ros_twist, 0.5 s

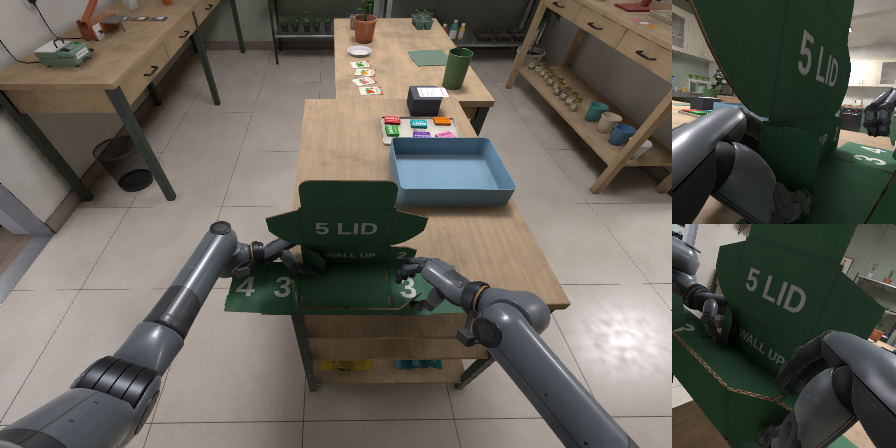R 464 -159 838, 20 43 -88, 85 38 38, 43, tips 17 16 124, 26 74 125, 6 76 124, -15 75 121. L 565 42 801, -21 -81 -55, -72 51 -47, 33, tips 25 -25 122, 26 -74 125, 6 -73 124, -15 -72 122. Base. Head 0 49. Camera 126 0 1438, 66 0 -75, 0 -100 0

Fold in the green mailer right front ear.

right_twist: {linear: {x: 0.003, y: 0.138, z: -0.017}, angular: {x: 0.00, y: 0.00, z: 0.00}}
right_gripper: {position: 0.040}
right_thumb: {thumb_x: 0.000, thumb_y: -0.016, thumb_z: 0.004}
right_index: {index_x: 0.000, index_y: 0.002, index_z: 0.003}
right_middle: {middle_x: 0.000, middle_y: -0.006, middle_z: 0.001}
right_ring: {ring_x: 0.001, ring_y: 0.005, ring_z: 0.000}
left_twist: {linear: {x: 0.000, y: 0.000, z: 0.000}, angular: {x: 0.00, y: 0.00, z: 0.00}}
left_gripper: {position: 0.042}
left_thumb: {thumb_x: 0.000, thumb_y: 0.000, thumb_z: 0.000}
left_index: {index_x: 0.000, index_y: -0.002, index_z: 0.000}
left_middle: {middle_x: 0.000, middle_y: 0.000, middle_z: 0.000}
left_ring: {ring_x: 0.000, ring_y: 0.000, ring_z: 0.000}
cmd_vel: {linear: {x: 0.000, y: 0.000}, angular: {z: 0.000}}
head: {pan: 0.00, tilt: 0.00}
